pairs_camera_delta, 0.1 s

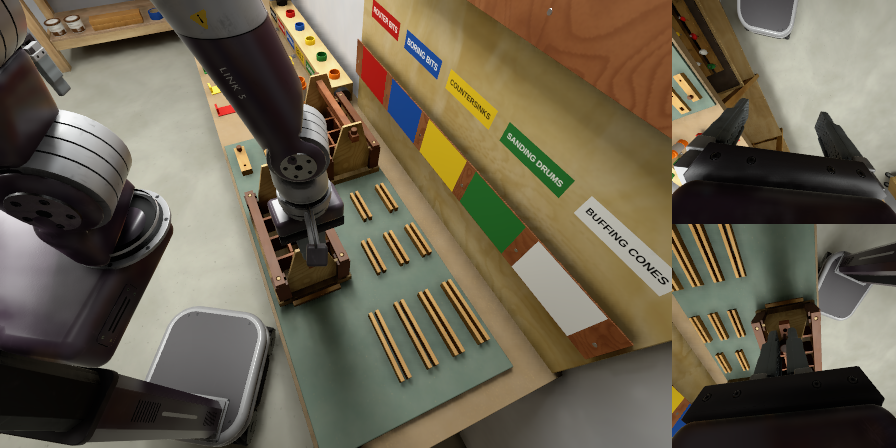R -41 38 521, 0 55 83, -92 32 -22, 13. L -613 -285 644, 0 55 83, -99 -11 7, 94. Base. Camera 679, 0 -55 -83

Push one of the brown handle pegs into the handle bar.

R: position x=-1 y=+1 z=+2 rotation rx=-0.1 ry=+0.1 rz=-0.1 grip=-7 | L: position x=-1 y=+0 z=+0 | base forward=+0 left=+0 turn_left=+0.0
